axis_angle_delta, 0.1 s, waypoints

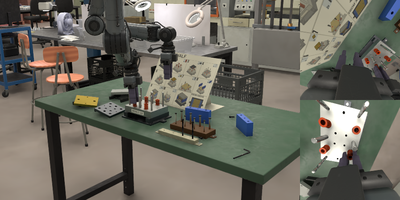R 123 81 88, 8 -4 -100, -43 -90 0, 18. L 301 199 170, 0 0 -100, -43 -90 0, 26. Base. Camera 38 -1698 622, 9 95 -29, 100 -9 -2

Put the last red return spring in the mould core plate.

right position: 0.1 -0.1 -0.1; rotation: 0.44 0.90 0.02 2.5; gripper: 1.0
left position: 0.0 0.0 0.0; rotation: -0.46 -0.89 -0.01 0.3
base: 0.0 0.0 0.0
